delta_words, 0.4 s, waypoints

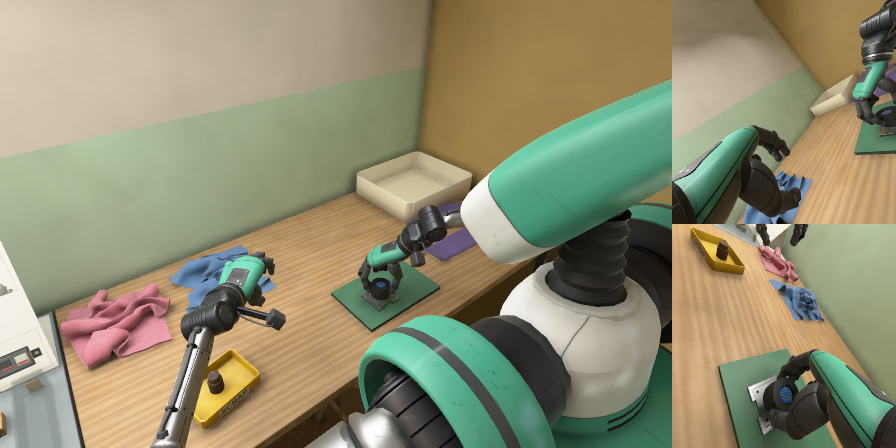R 98 681 737, 1 100 0, -96 2 27, 39, tips 15 20 124, 25 73 125, 5 74 125, -10 43 57, -22 42 51. L -162 567 628, 9 81 57, -14 58 -80, 46, tips 15 -16 124, 24 -77 125, 6 -77 125, -10 -40 66, -22 -39 59. Base. Camera 1530, -1 55 83, 100 2 0

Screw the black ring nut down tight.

R down 3 away 1 tipaway 1 cw 51 close 15t502524494i498488498m501487497r500501499l501499500 L right 0 open 1t500501500m500499500r500500500l501500500 B500500500
